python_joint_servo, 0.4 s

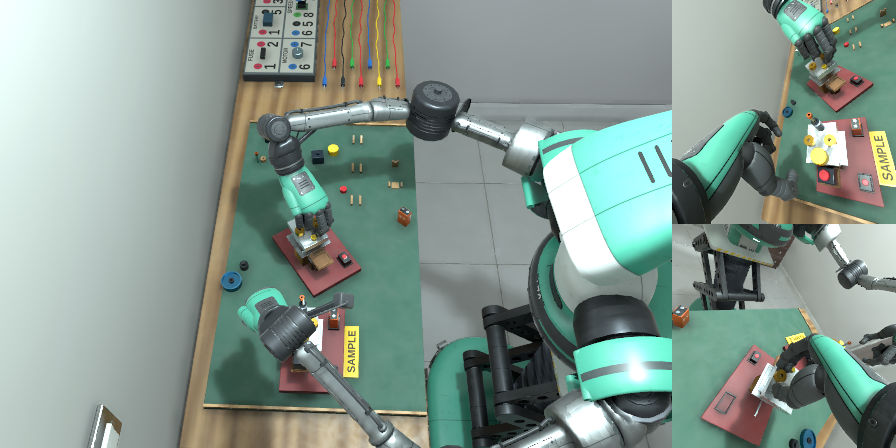R joints 102 33 -82 57 124 -105 -95, 550 -183 144, 0 0 -100, -60 80 0, 24, tips 15 27 124, 24 66 126, 6 66 126, -10 40 66, -21 39 60. L joints 88 29 -54 77 84 -81 -18, 605 76 183, 0 0 -100, -50 87 0, 38, tips 15 -10 114, 15 -83 115, 6 -43 74, -10 -41 66, -22 -39 60. Torso joints 217. Base. Camera 488 522 1157, 2 -57 -82, -100 -2 0
right.servo_j([1.772, 0.582, -1.428, 0.986, 2.161, -1.841, -1.663])
right.gripper.move(0.024)
right.move_thumb(0.015, 0.027, 0.124)
right.move_index(0.024, 0.066, 0.126)
right.move_middle(0.006, 0.066, 0.126)
right.move_ring(-0.010, 0.040, 0.066)
right.move_little(-0.021, 0.039, 0.060)
left.servo_j([1.538, 0.514, -0.948, 1.338, 1.470, -1.418, -0.318])
left.gripper.move(0.038)
left.move_thumb(0.015, -0.010, 0.114)
left.move_index(0.015, -0.083, 0.115)
left.move_middle(0.006, -0.043, 0.074)
left.move_ring(-0.010, -0.041, 0.066)
left.move_little(-0.022, -0.039, 0.060)
torso.move(0.217)
base.move(0.000, 0.000, 0.000)

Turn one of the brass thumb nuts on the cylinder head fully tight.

right.servo_j([1.773, 0.580, -1.427, 0.985, 2.161, -1.841, -1.662])
right.gripper.move(0.000)
right.move_thumb(0.015, 0.034, 0.124)
right.move_index(0.024, 0.058, 0.126)
right.move_middle(0.006, 0.058, 0.126)
left.move_index(0.015, -0.082, 0.115)
left.move_middle(0.006, -0.044, 0.074)
left.move_little(-0.021, -0.039, 0.060)
